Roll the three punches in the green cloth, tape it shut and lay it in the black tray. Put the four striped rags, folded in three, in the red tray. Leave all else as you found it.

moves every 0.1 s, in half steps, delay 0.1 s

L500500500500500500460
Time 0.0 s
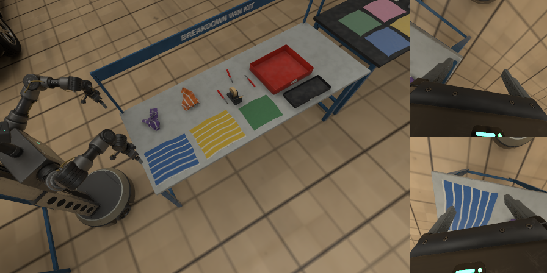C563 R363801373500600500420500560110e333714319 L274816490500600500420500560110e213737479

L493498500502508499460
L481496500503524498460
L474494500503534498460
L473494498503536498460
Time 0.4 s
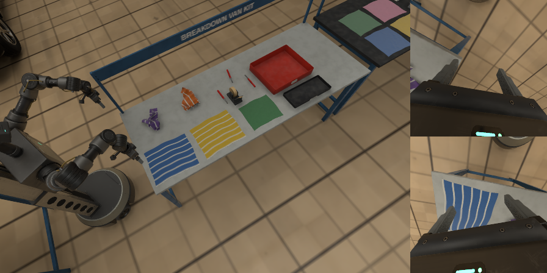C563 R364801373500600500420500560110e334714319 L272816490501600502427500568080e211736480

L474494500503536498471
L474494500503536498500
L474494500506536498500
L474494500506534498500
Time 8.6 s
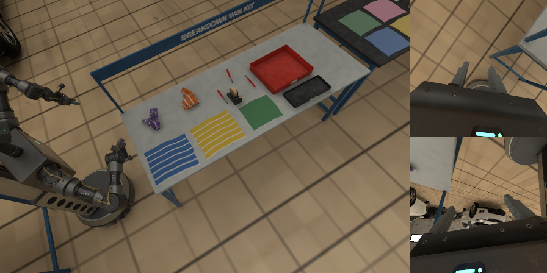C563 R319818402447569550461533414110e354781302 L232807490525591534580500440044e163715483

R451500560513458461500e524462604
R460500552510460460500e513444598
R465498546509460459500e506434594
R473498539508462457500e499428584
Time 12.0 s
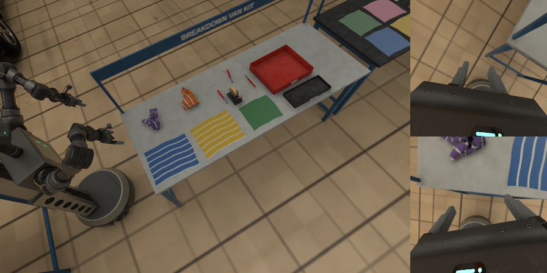C563 R327807410529591531573500431110e334718341 L247807486529591531572500431044e178715487

R501500497 B500500447
B500500443
B500500438
B500500433
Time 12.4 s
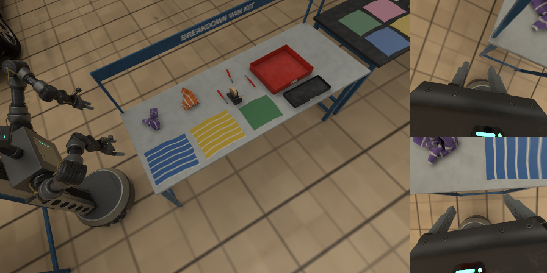C563 R333807390534591526561500421110e329718321 L266807478533591526561500421044e198715489

L501498497 B500500430
B500500427
B500500423
B500500420
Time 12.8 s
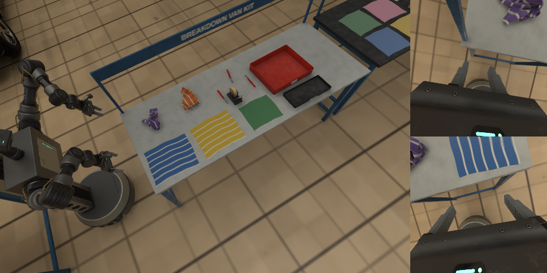C563 R337807363538591518543500410110e319718296 L289807462538591519544500410044e225715487

B500500418
B500500417
R499500498 L500500500 B500500415
L500500500 B500500413
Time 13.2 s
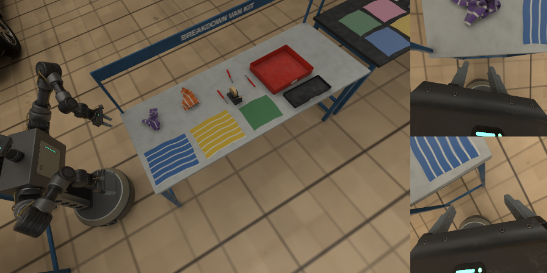C563 R334807330541591509520500402110e300718270 L311807438541591509521500402044e255715478

B500500413
B500500413
B500500411
B500500412
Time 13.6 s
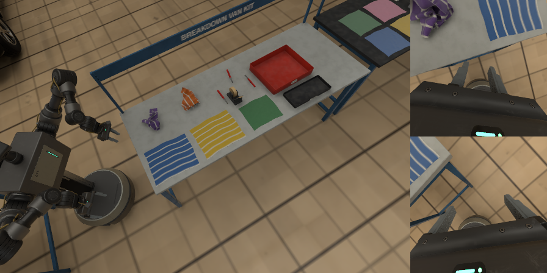C563 R322807297542591498495500400110e274718247 L328807407542591498495500400044e284715461

B500500413
B500500413
B500500413
B500500416
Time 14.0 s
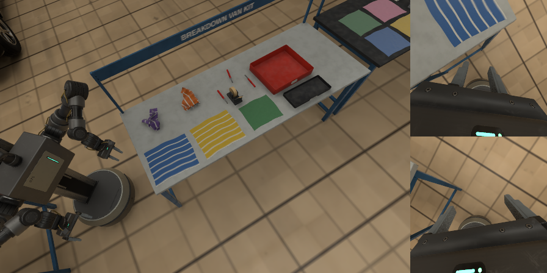C563 R303807269540591487469500405110e243718232 L336807374540591488470500405044e307715436

B500500418
B500500421
B500500423
B500500428
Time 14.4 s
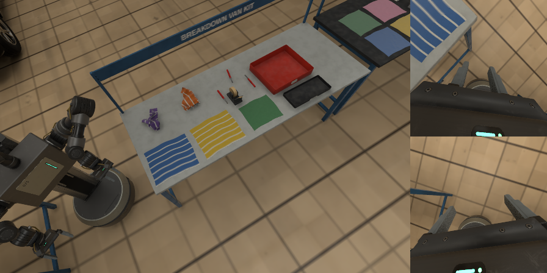C563 R278807247536591478447500415110e211718226 L336807340536591478448500415044e323715408

B500500431
B500500434
B500500438
B500500443
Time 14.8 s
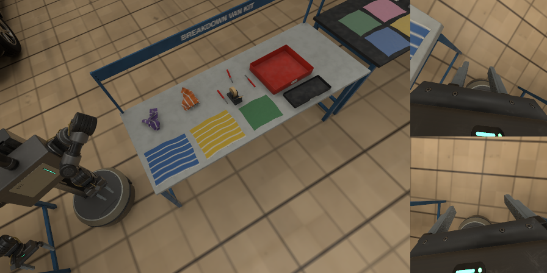C563 R253807234531591471431500428110e184718227 L329807313531591471431500427044e330715383

R501498502 B500500447
L501500502 B500500452
B500500458
R502500499 B500500462
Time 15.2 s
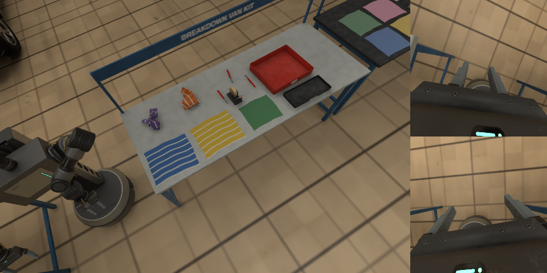C563 R233807227526591466420500440110e163718232 L320807294526591467421500439044e332715362

L501500502 B500500467
B500500473
R501500502 L501500502 B500500479
B500500484
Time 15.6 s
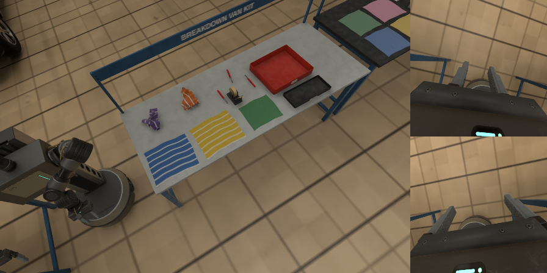C563 R220807225522591464415500448110e151718236 L313807282522591464415500447044e332715349

L502500503 B500500490
hold
B504500500
B510500501
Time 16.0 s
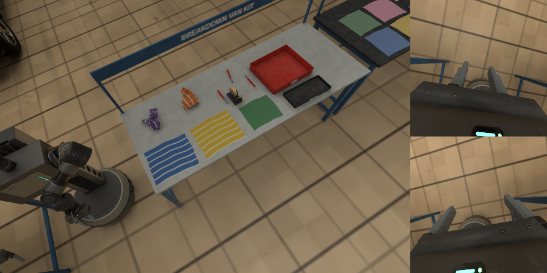C563 R215807224521591463413500451110e147718238 L311807279521591464413500450044e332716345

B518500500
B526500500
B533500500
B540500500
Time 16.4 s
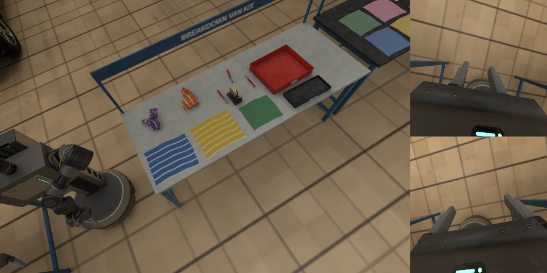C563 R219807219521591463413500451110e151718232 L314807274521591463413500450044e336716339

R502500499 B546500500
B552500500
B557500500
B562500500
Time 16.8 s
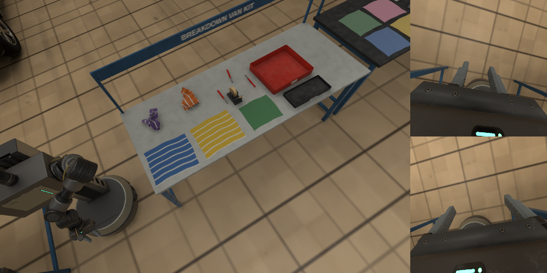C563 R228807202521591463413500451110e160718215 L324807257521591463413500450044e345716323

B567500500
B569500500
B571500500
B573500500
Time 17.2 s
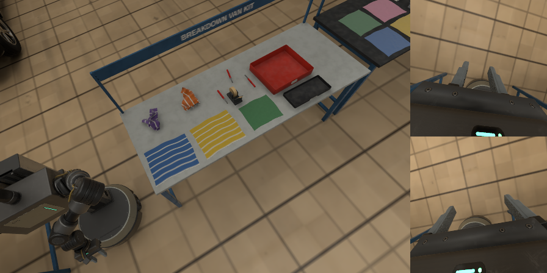C563 R242807178521591463413500451110e174718192 L338807233521591464413500450044e359716299

B573500499
B573500499
L498498501 B574500499
B572500500
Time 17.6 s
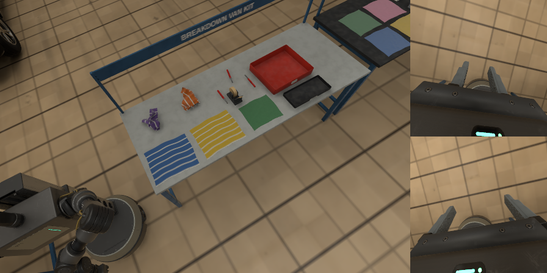C563 R257807151521591463413500451110e189718165 L353807206521591464413500450044e374716272

B569500500
B565500500
B562500500
B557500500
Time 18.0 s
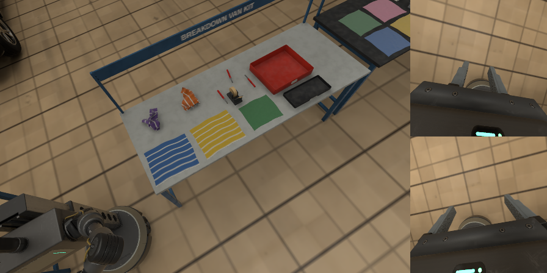C563 R272807125521591463413500451110e204718139 L368807180521591464413500450044e389715246

B552500499
B546500499
B539500500
B531500500
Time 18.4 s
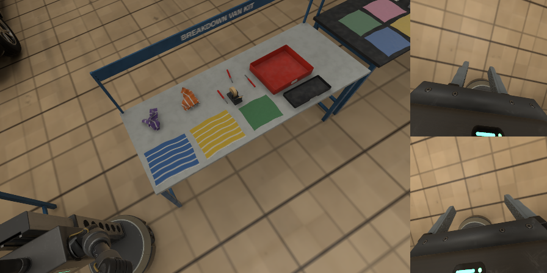C563 R283807106521591463413500451110e215718120 L379807160521591464413500450044e400715226

B525500500
B517500500
B510500500
B504500501
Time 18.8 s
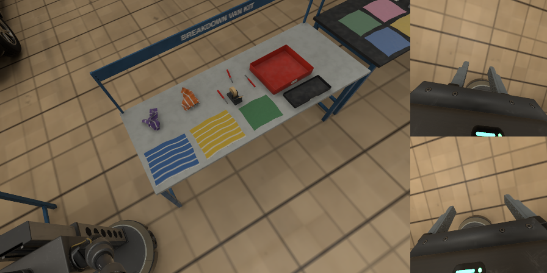C563 R288807096521591463413500451110e220718110 L384807151521591464413500450044e405715217

B503500505
B506500512
B512500520
R505502497 B516500527
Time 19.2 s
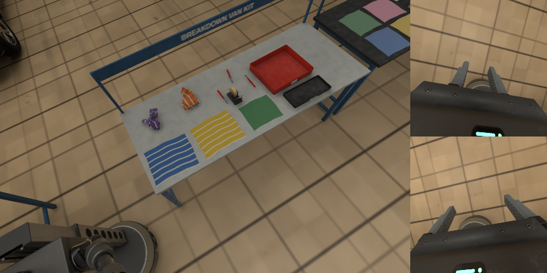C563 R291807095521590463414500450110e223718107 L386806151522591464414500449044e406715217

B520500534
R503500501500498500500 L503500501 B524501540
B527501546
R503500501 L502500503 B531501551
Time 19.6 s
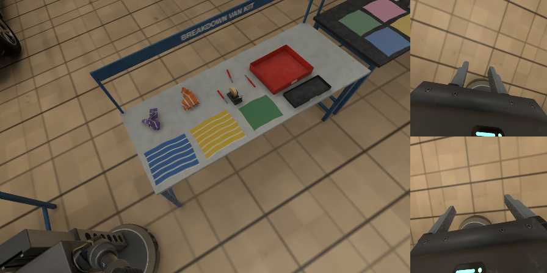C563 R309807090525591466419500441110e239718096 L398807154525591466419500441044e412715222

B535502556
B538502562
B541502567
B543503570
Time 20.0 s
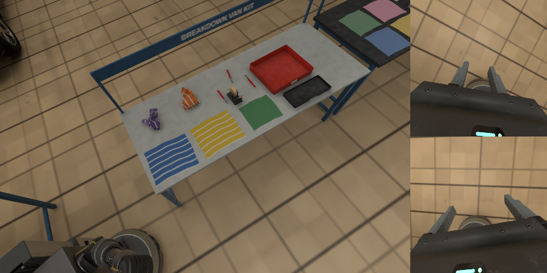C563 R340807085531591470430500428110e270718080 L416807164530591471430500429044e419715233

R501500502 L501500502 B545503575
B547504578
B549504581
B550504581
